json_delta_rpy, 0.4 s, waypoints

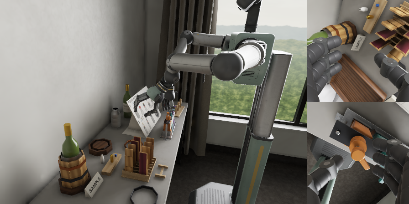R 488 -16 984, 1 0 -100, 57 -82 0, 43, tips 0 -31 145, 23 30 146, 0 30 147, -23 29 146. L 565 381 1132, 59 18 -79, -73 -30 -61, 48, tips 0 34 145, 23 -32 147, 0 -32 147, -23 -32 147. Base. Camera 299 1258 1533, 21 -91 -36, -97 -24 3

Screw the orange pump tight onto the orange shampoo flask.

{"right": {"position": {"x": -0.6, "y": 0.3, "z": -12.6}, "rotation": {"roll": -0.2, "pitch": -0.1, "yaw": 39.1}, "thumb": {"thumb_x": 0.0, "thumb_y": -0.1, "thumb_z": -0.1}, "index": {"index_x": 0.0, "index_y": 0.1, "index_z": -0.1}, "middle": {"middle_x": 0.0, "middle_y": 0.6, "middle_z": -0.1}, "ring": {"ring_x": 0.0, "ring_y": 0.3, "ring_z": 0.1}}, "left": {"position": {"x": -0.2, "y": 0.0, "z": -0.4}, "thumb": {"thumb_x": 0.0, "thumb_y": 0.1, "thumb_z": 0.0}, "middle": {"middle_x": 0.0, "middle_y": -0.1, "middle_z": 0.0}, "ring": {"ring_x": 0.0, "ring_y": -0.2, "ring_z": 0.0}}, "base": {"forward": -0.1, "left": 0.0, "turn_left": 0.0}}
